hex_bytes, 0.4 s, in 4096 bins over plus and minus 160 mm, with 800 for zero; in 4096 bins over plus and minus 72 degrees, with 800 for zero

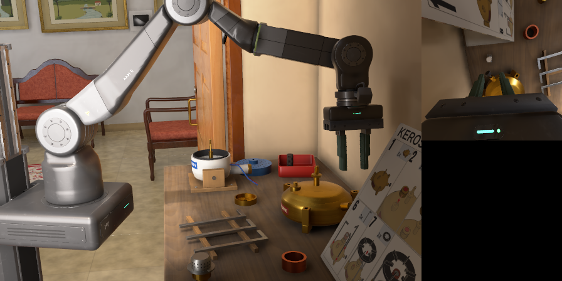R 284 313 1002, 1 99 -13, -100 0 -8, 34. Base. Camera 1325, -1 24 97, 100 4 0

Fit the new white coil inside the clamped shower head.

92E7ABB15800800800B15800800800
